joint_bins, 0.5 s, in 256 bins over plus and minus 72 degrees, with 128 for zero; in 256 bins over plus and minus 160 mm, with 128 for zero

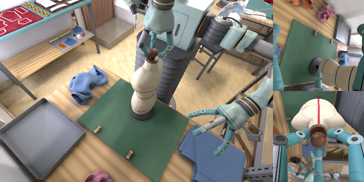R joints 124 3 -86 86 -97 120 73, 388 71 458, 0 0 -100, -89 45 0, 41, tips 0 -29 146, 25 14 146, -25 14 146. L joints 93 88 -89 123 -105 50 -8, 487 355 308, 66 -40 -64, 54 -34 77, 142, tips 0 88 143, 76 -43 144, -76 -43 144. Torso joints 374. Base. Camera 758 234 767, -50 -29 -82, -57 82 6

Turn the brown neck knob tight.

129 128 126 128 130 126 29 74 128 128 128 128 128 128 128 128 128 128 128 128 128 128 128 128 255 128 128 128 128 128 128 128 128 128 129 128 128 128
